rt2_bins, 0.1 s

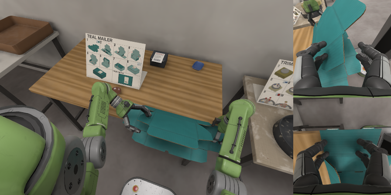R 501 -248 798, 0 0 -100, -100 0 0, 74, tips 18 -45 147, 18 45 147, -18 46 147, -18 -46 147. L 390 141 896, -16 -87 -47, -96 26 -14, 80, tips 18 48 147, 18 -48 147, -18 -48 147, -18 48 146. Base. Camera 98 26 1522, 57 19 -80, 31 -95 0

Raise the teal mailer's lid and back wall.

0 128 128 128 128 128 128 113 128 128 128 128 128 128 128 128 128 128 128 128 139 126 140 127 142 141 94 128 128 128 128 128 128 128 128 128 128 128 128 128 128 128
